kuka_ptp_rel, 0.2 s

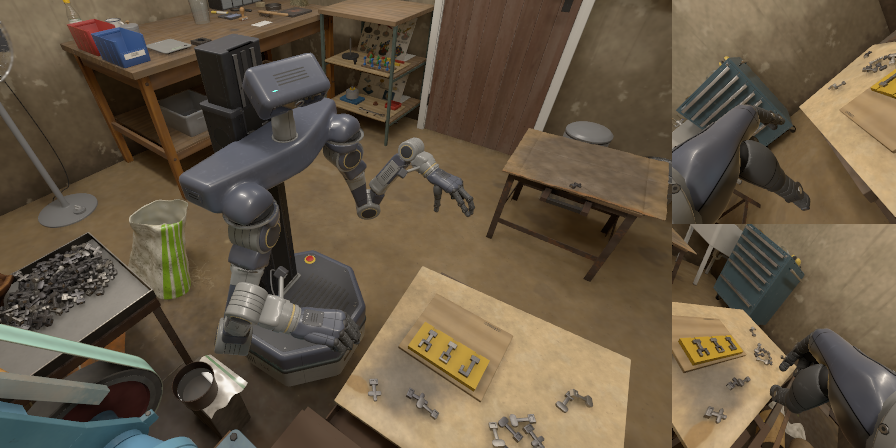R joints 82 35 -34 127 78 -92 -18, 395 -294 708, 41 20 -89, 80 38 46, 11, tips 15 28 124, 15 66 125, 6 43 74, -10 41 66, -22 39 59. L joints 64 26 -30 129 49 -91 -13, 439 291 675, 41 -9 -91, -89 19 -42, 96, tips 15 12 123, 24 -105 124, 6 -106 125, -10 -41 66, -21 -39 60. Torso joints 205. Base. Camera 601 -646 1424, -40 62 -67, 85 53 -2

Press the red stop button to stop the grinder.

R: PTP_REL {A1 0.59, A2 0.19, A3 0.81, A4 -0.05, A5 1.16, A6 -0.61, A7 -0.44}
R: GRIP(11.0)
